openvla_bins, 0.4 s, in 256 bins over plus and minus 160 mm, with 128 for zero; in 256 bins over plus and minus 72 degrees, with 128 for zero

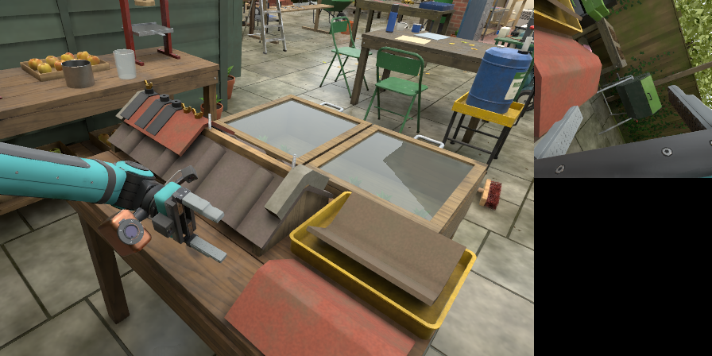R -89 104 617, 85 40 -36, 4 -72 -70, 110. Base. Camera 618, 6 -83 -55

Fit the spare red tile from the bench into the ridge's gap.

129 136 136 132 138 128 255 128 128 128
